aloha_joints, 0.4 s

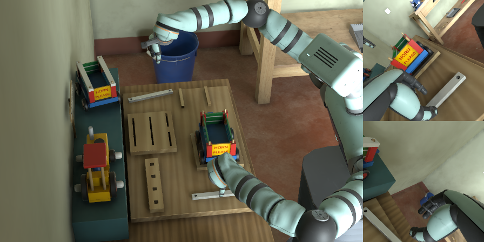R joints 143 57 -122 60 -123 114 -123, 687 -350 182, 0 0 -100, 25 -97 0, 27, tips 13 20 104, 18 59 105, 3 59 105. L joints 114 75 -85 108 142 -62 -21, 528 116 50, 0 0 -100, -6 100 0, 17, tips 13 -19 104, 13 -60 105, 5 -37 62. Torso joints 88. Base. Camera 714 1273 1339, -5 -75 -66, -100 7 0
[1.993, 1.306, -1.478, 1.881, 2.484, -1.079, -0.375, 0.21, 0.013, -0.019, 0.104, 0.013, -0.060, 0.105, 0.005, -0.037, 0.062, 2.502, 0.996, -2.122, 1.041, -2.155, 1.992, -2.141, 0.34, 0.013, 0.020, 0.104, 0.018, 0.059, 0.105, 0.003, 0.059, 0.105, 0.088, 0.000, 0.000, 0.000]

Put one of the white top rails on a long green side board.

[1.975, 1.299, -1.512, 1.890, 2.452, -1.027, -0.408, 0.21, 0.013, -0.019, 0.104, 0.013, -0.060, 0.105, 0.005, -0.037, 0.062, 2.503, 0.996, -2.122, 1.041, -2.155, 1.993, -2.141, 0.34, 0.013, 0.019, 0.104, 0.018, 0.059, 0.105, 0.003, 0.060, 0.105, 0.088, 0.000, 0.000, 0.000]
